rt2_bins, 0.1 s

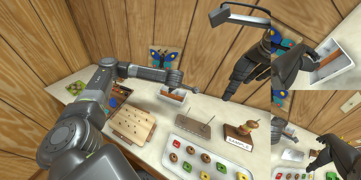R 436 31 291, 0 0 -100, 100 0 0, 96, tips 15 -12 123, 21 106 124, 4 106 125, -13 107 122, -28 104 102. L 551 251 67, 9 22 -97, -96 -23 -14, 7, tips 15 -36 125, 23 -58 126, 7 -59 125, -10 -43 57, -22 -42 51. Base. Head 47 38. Camera 97 65 476, 48 58 -66, 73 -68 -7

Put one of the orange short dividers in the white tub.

0 128 128 128 128 128 128 0 128 128 128 128 128 128 128 128 128 128 128 128 128 128 128 125 144 130 128 131 130 209 128 128 128 128 128 128 128 128 128 128 129 131 129 129 131 128 128 128 128 128
